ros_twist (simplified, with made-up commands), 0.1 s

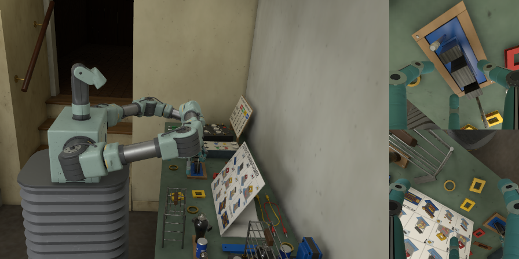R 449 57 1106, 0 0 -100, 0 100 0, 142, tips 0 -82 147, 71 41 147, -71 41 147. L 552 446 923, 1 0 -100, 100 -7 1, 76, tips 0 49 147, 38 -22 146, -38 -22 147. Base. Camera 261 -1249 1779, 15 92 -36, 99 -13 8

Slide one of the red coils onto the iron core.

right_twist: {linear: {x: 0.000, y: 0.000, z: 0.000}, angular: {x: 0.00, y: 0.00, z: 0.00}}
right_gripper: {position: 0.142}
right_thumb: {thumb_x: 0.000, thumb_y: 0.000, thumb_z: 0.000}
right_index: {index_x: 0.000, index_y: 0.000, index_z: 0.000}
right_middle: {middle_x: 0.000, middle_y: 0.000, middle_z: 0.000}
left_twist: {linear: {x: -0.081, y: -0.025, z: 0.139}, angular: {x: 0.00, y: 0.00, z: 0.00}}
left_gripper: {position: 0.083}
left_thumb: {thumb_x: 0.000, thumb_y: -0.010, thumb_z: 0.002}
left_index: {index_x: 0.000, index_y: 0.000, index_z: 0.000}
left_middle: {middle_x: 0.000, middle_y: 0.000, middle_z: 0.000}
cmd_vel: {linear: {x: 0.000, y: 0.000}, angular: {z: 0.00}}
